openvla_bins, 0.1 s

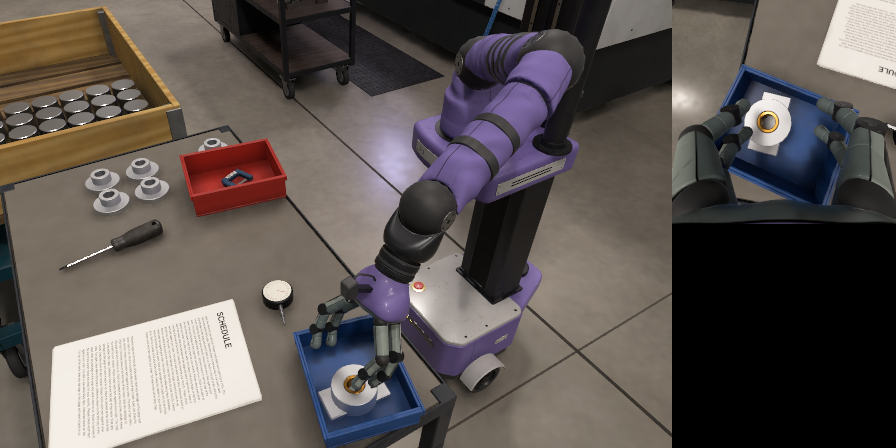R 13 197 761, -44 87 24, -65 -49 58, 74, tips 19 -45 146, 18 45 147, -18 45 146, -18 -48 147. Camera 1555, 0 -76 -65

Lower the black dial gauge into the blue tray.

118 118 137 126 122 125 149 128 128 128 128 128 128 128 128 128 128 128 128
